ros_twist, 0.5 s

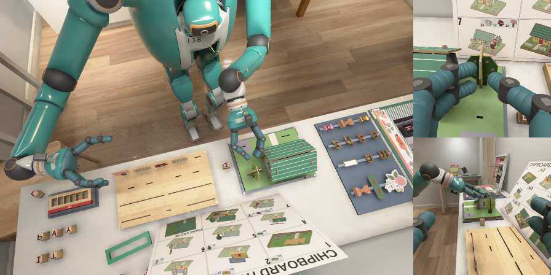R 396 -449 1006, 41 91 6, 91 -41 5, 104, tips 0 -61 146, 12 60 147, -12 60 147. L 558 -62 916, 86 -14 -48, -20 -98 -6, 11, tips 0 15 145, 12 -14 146, -12 -14 146. Base. Camera 657 -251 1524, -33 14 -93, 47 88 -3

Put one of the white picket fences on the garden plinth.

right_twist: {linear: {x: 0.000, y: 0.000, z: 0.000}, angular: {x: 0.00, y: 0.00, z: 0.00}}
right_gripper: {position: 0.104}
right_thumb: {thumb_x: 0.000, thumb_y: 0.000, thumb_z: 0.000}
right_index: {index_x: 0.000, index_y: 0.000, index_z: 0.000}
right_middle: {middle_x: 0.000, middle_y: 0.000, middle_z: 0.000}
left_twist: {linear: {x: -0.042, y: -0.074, z: 0.014}, angular: {x: 0.23, y: 0.13, z: -0.55}}
left_gripper: {position: 0.011}
left_thumb: {thumb_x: 0.000, thumb_y: 0.000, thumb_z: 0.000}
left_index: {index_x: 0.000, index_y: 0.000, index_z: 0.000}
left_middle: {middle_x: 0.000, middle_y: 0.000, middle_z: 0.000}
cmd_vel: {linear: {x: 0.000, y: 0.000}, angular: {z: 0.000}}
